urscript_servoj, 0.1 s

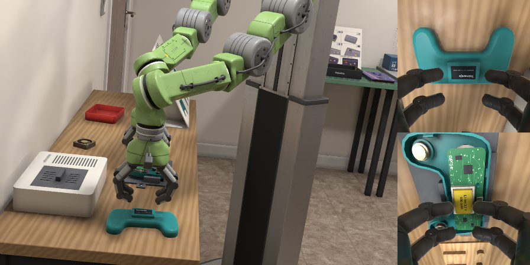R joints -34 -7 59 27 143 108 -143, 410 8 847, -11 -14 -98, 79 -61 -1, 22, tips 18 -19 131, 18 19 130, -18 18 131, -18 -19 130. L joints 9 24 17 44 149 103 -75, 578 276 853, -1 -2 -100, 84 -55 0, 48, tips 18 32 131, 18 -32 131, -18 -32 131, -18 32 131. Torso joints 842. Base. Camera 1200 1224 1380, -59 -75 -30, -80 59 11
servoj([-0.5926, -0.1210, 1.0305, 0.4763, 2.4878, 1.8843, -2.4949]) # right
rq_move(211) # right
set_thumb([0.018, -0.019, 0.131]) # right
set_index([0.018, 0.019, 0.130]) # right
set_middle([-0.018, 0.018, 0.131]) # right
set_ring([-0.018, -0.019, 0.130]) # right
servoj([0.1621, 0.4135, 0.3005, 0.7627, 2.5942, 1.8001, -1.3045]) # left
rq_move(157) # left
set_thumb([0.018, 0.032, 0.131]) # left
set_index([0.018, -0.032, 0.131]) # left
set_middle([-0.018, -0.032, 0.131]) # left
set_ring([-0.018, 0.032, 0.131]) # left
set_torso([0.842])
set_base([0.000, 0.000, 0.0000])

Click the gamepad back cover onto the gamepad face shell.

servoj([-0.5610, -0.2041, 1.1284, 0.5207, 2.4651, 1.9676, -2.4713]) # right
rq_move(208) # right
set_thumb([0.018, -0.020, 0.131]) # right
set_index([0.018, 0.020, 0.131]) # right
set_middle([-0.018, 0.020, 0.130]) # right
set_ring([-0.018, -0.020, 0.130]) # right
servoj([0.1530, 0.3904, 0.3068, 0.7841, 2.5890, 1.7954, -1.2766]) # left
set_index([0.018, -0.032, 0.132]) # left
set_middle([-0.018, -0.033, 0.131]) # left
set_ring([-0.018, 0.033, 0.132]) # left
